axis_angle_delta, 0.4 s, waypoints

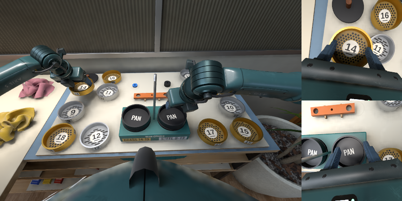R 413 -110 129, 44 8 -89, 18 -98 0, 60. L 588 307 90, 45 -2 -89, -2 -100 1, 76. Base. Head -2 47. Camera 109 -3 480, 68 -2 -73, -3 -100 0

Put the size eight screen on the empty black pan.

right position: 7.2 -6.4 -0.4; rotation: -0.01 0.03 -1.00 4.1; gripper: 6.1
left position: -5.4 -8.1 3.1; rotation: 0.03 0.01 -1.00 2.8; gripper: 8.1
base: 0.0 0.0 0.0
head: 0.1 0.0
